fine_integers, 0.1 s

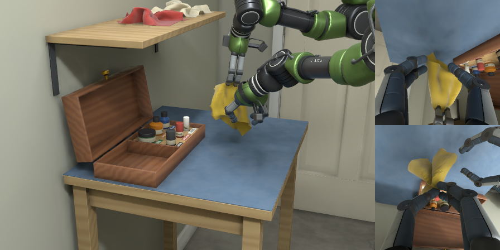R 399 -90 213, 13 5 -99, -34 94 0, 0, tips 0 -5 143, 12 7 145, -12 8 145. L 343 -20 122, 25 -56 -79, 91 41 0, 40, tips 0 29 145, 12 -28 147, -12 -28 147. Base. Camera 92 1270 559, 30 -90 -33, -95 -31 0
39932,-8982,21254,-5240,29611,347,0,0,-523,14254,1151,712,14538,-1152,828,14527,34320,-1976,12162,13832,21352,-4737,3993,0,2912,14543,1151,-2807,14684,-1152,-2776,14697,0,0,0

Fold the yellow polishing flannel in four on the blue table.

39957,-8982,21252,-5238,29613,348,0,0,120,13973,1152,6,14236,-1151,134,14227,34679,-3121,12021,13833,21351,-4741,3980,0,2919,14538,1151,-2819,14678,-1152,-2788,14691,0,0,0
